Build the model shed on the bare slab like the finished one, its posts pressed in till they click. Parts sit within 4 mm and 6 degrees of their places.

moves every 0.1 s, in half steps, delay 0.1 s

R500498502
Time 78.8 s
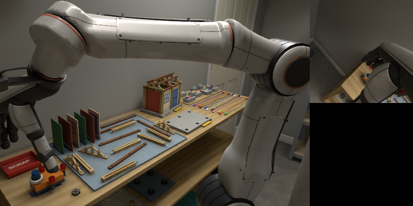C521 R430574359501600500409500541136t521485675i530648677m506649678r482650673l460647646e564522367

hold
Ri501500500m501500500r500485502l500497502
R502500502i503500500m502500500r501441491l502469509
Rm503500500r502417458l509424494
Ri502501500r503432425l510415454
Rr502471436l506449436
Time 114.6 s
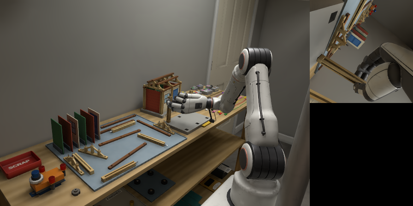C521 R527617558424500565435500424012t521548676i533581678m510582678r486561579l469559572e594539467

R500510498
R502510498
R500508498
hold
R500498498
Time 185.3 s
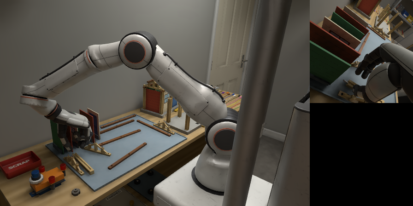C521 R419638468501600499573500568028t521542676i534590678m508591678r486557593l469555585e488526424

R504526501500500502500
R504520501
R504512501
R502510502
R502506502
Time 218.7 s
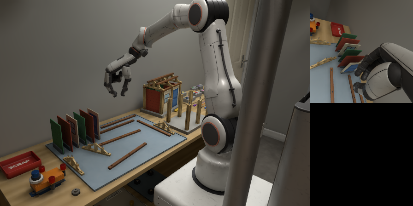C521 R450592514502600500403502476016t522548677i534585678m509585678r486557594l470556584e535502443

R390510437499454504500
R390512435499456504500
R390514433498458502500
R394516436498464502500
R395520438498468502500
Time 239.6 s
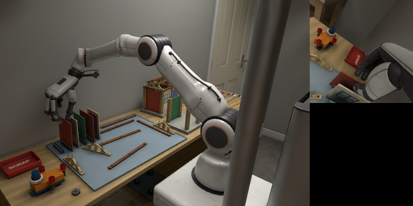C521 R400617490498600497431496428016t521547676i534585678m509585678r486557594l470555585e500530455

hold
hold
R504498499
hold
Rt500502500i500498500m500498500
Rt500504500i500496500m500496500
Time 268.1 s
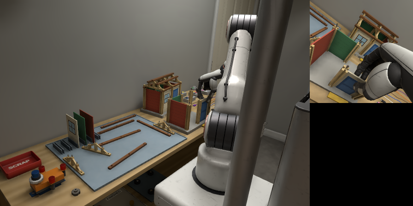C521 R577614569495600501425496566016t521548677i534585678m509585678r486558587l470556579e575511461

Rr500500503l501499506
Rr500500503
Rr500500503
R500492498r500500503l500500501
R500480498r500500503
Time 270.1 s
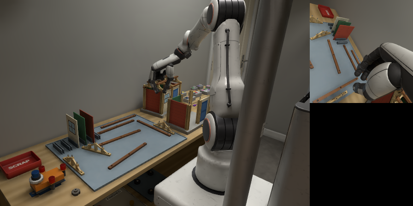C521 R501593536498600500400498499016t521547677i534585678m509585678r486557594l469556584e552499443

R377502443500456502500
R379504443500458502500
R377506443498458502500
R380506445498460500500
R378508445500460500500
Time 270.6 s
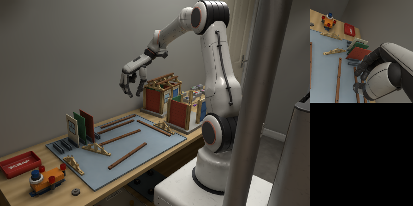C521 R470594523499600500407499464016t521547677i534585678m509585678r486557594l469556584e540503448

R380510445500462502500
R379512443500466502500
R384512444500470502500
R382514444498470502500
R382516446498474502500
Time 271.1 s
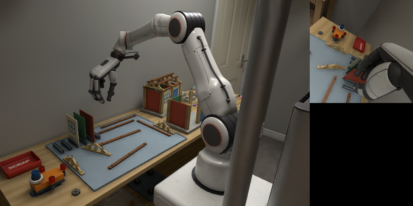C521 R437598509500600500423500436016t521547677i534585678m509585678r486558594l469556584e521513454

R391520451500482502500
R399520452501486504500
R414524459
R432526466
R456524479
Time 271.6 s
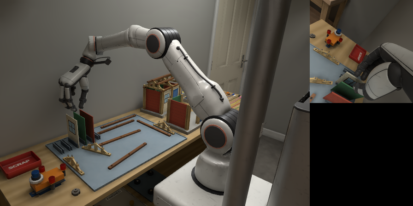C521 R409605497501600500431501428016t521547677i534585678m509585678r486558594l469556584e505525456

R476518492
R492512499
R500506502
R504502501
hold
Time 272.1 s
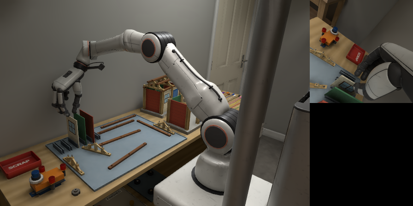C521 R407608496500600500431500428016t521547677i534585678m509585678r486558594l469556584e504527456

hold
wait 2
R506498501
hold
R504498501
hold
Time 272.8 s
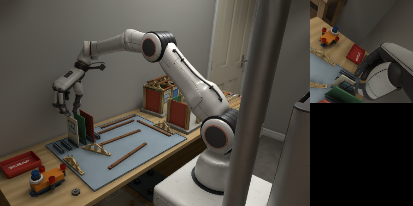C521 R407608496499600500431500428016t521547677i534585678m509585678r486558594l469556584e504526456

hold
R502506498
R502516498
R502534498500498498500
R504544499
R502536500500500500500
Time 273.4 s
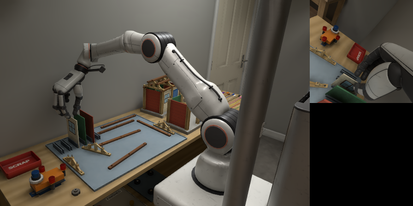C521 R407613496500600500431500427016t521547677i534585678m509585678r486558594l469556584e502529457

R502516500
hold
hold
hold
Rt500506500i500495500m500494500
hold
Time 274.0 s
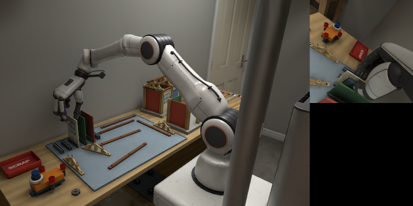C521 R407617496500600500431500428016t521548677i534585678m509585678r486558594l469556584e502529457

Rt500506500i500494500m500494500
Rt500506500i499494500m500494500
Rt500506500i499494500m500494500
Rt500502499i500499499m500498499
Rt501512495i499496497m499495496r500500498l501500499
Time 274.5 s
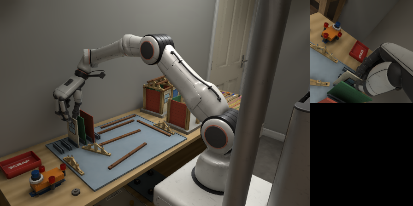C521 R407617496500600500431500428000t521555678i534576679m509576679r486558594l469556584e502529457

Rt502522491i498491496m499491494r500500496l501501496
Rt503528489i497487495m499487493r500500496
Rt503526490r500500496l501501496
Rr500500496l501501497
Rr499500496l501501497
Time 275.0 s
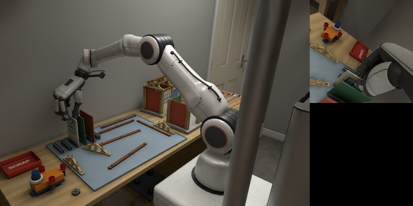C521 R407617496500600500431500428000t522557676i534576678m509576678r486557588l470557579e502529457

Rr499501496l500501497
hold
Rr500501496l500501497
hold
R504494499r500501497l500501497
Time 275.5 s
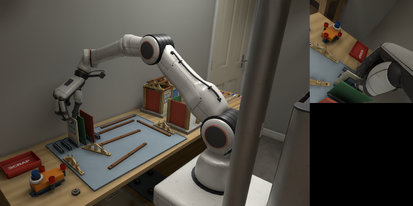C521 R407617496500600500431500428000t522557676i534576678m509576678r486558583l469559575e502529457

R504486499
R502472500r500502498
R502452500
R502428500
R504406499500506500500
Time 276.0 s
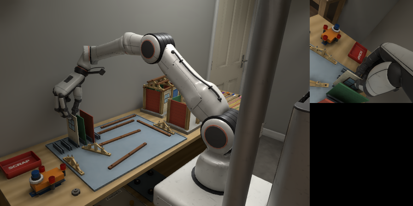C521 R407609496500600500431500428000t522557676i534576678m509576678r486560580l469559572e504527456

R504390499500512500500
R513380504500518500500
R530376511500524500500
R560386521500528502500
R590408532500532502500
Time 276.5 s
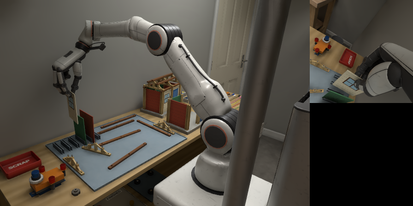C521 R411579498499600500420500440000t522557676i534576678m509576678r486560580l469559572e514515450

R614436540498536500500
R625456545498538500500
R627472546500538500500
R631482548500540500500
R633488547500542500500
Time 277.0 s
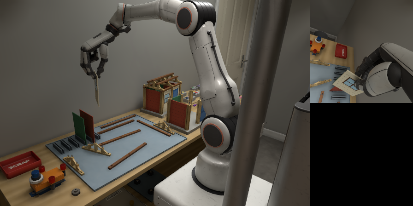C521 R443565509497600500404497471000t522557676i534576678m509576678r486560580l469559572e538499438

R631490546500542500500
R627490546500542498500
R631490548502544498500
R631492548502542498500
R631490548500540498500
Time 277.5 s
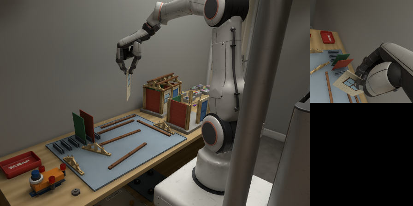C521 R478563521495600501401495512000t522557676i534576678m509576678r486560580l469559572e552494423

R629490548500540498500
R629490548502540498500
R631492548502538498500
R631492548500534498500
R630494550499530496500
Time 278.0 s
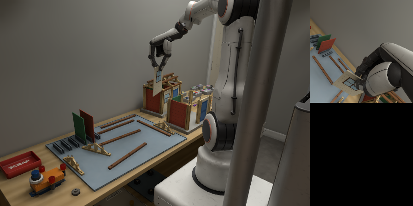C521 R514560533494600502412494547000t522557676i534576678m509576678r486560580l469559572e556493417

R627496548499528496500
R623502547500524498500
R617510544502518498500
R604522540501512496500
R584534533
